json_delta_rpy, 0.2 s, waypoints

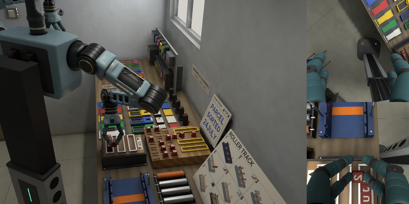R 147 -255 81, -37 -27 -89, -58 82 0, 14, tips 19 -15 131, 19 15 131, -19 16 131, -19 -16 131. L 352 213 464, 0 0 -100, 0 -100 0, 112, tips 19 66 131, 19 -66 131, -19 -66 131, -19 66 131. Base. Camera -768 -871 911, 79 36 -49, 42 -91 2

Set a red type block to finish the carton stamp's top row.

{"right": {"position": {"x": -17.3, "y": 11.1, "z": -15.2}, "rotation": {"roll": 0.2, "pitch": 0.5, "yaw": 0.0}, "grip": 0.12, "thumb": {"thumb_x": 0.0, "thumb_y": 0.0, "thumb_z": -0.7}, "index": {"index_x": 0.0, "index_y": 0.0, "index_z": 0.6}, "middle": {"middle_x": 0.0, "middle_y": -6.6, "middle_z": -2.4}, "ring": {"ring_x": 0.0, "ring_y": 7.1, "ring_z": -2.0}}, "left": {"position": {"x": 0.4, "y": 0.4, "z": -0.2}}, "base": {"forward": 0.1, "left": -0.1, "turn_left": 0.0}}
